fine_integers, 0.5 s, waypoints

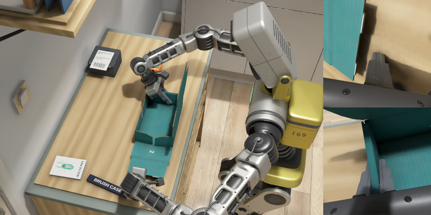R 435 -126 39, -61 1 -79, -7 99 8, 9. L 435 280 25, 5 -50 -86, -6 86 -50, 0. Base. Camera 146 1031 1452, 17 -61 -78, -96 -27 0
43541,-12554,3907,1248,-24818,-631,920,43517,27976,2496,-1156,30017,-8109,0,0,0,0

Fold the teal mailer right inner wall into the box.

43551,-12533,3913,1260,-24816,-651,625,43728,25950,2549,-1039,30052,-8086,0,4,3,0
